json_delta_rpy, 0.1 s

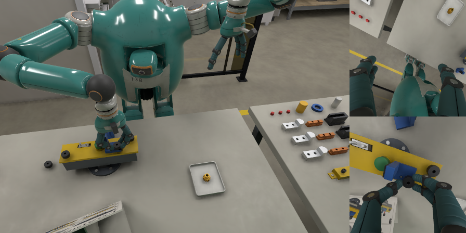R 458 -140 964, -1 0 -100, -35 94 0, 18, tips 0 -18 144, 12 17 146, -12 16 145. L 300 270 1152, 1 0 -100, 42 -91 1, 126, tips 0 75 145, 12 -74 147, -12 -74 147. Base. Camera 939 -50 1548, -69 15 -70, 20 98 2

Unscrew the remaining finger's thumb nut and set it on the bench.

{"right": {"position": {"x": 0.9, "y": 0.2, "z": 0.4}, "rotation": {"roll": 0.0, "pitch": 0.0, "yaw": 11.1}, "grip": 0.01, "thumb": {"thumb_x": 0.0, "thumb_y": 1.8, "thumb_z": -0.9}, "index": {"index_x": 0.0, "index_y": -1.7, "index_z": -0.6}, "middle": {"middle_x": 0.0, "middle_y": -1.5, "middle_z": 0.0}}}
